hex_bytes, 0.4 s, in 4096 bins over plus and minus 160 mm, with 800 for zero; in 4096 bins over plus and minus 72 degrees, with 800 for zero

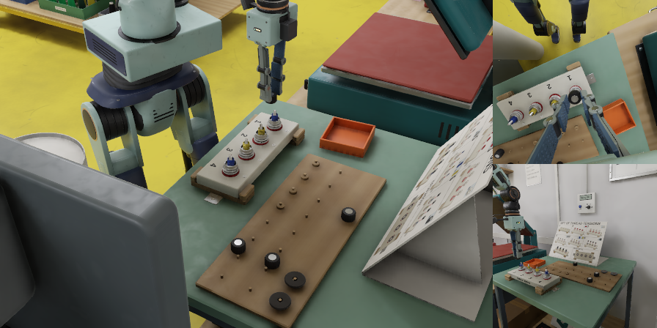R 45 640 1105, 0 100 0, 62 0 78, 25. Base. Camera 771, -1 61 79, 100 1 0

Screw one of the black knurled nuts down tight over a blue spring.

76A7F38B9800800800DB6800800800
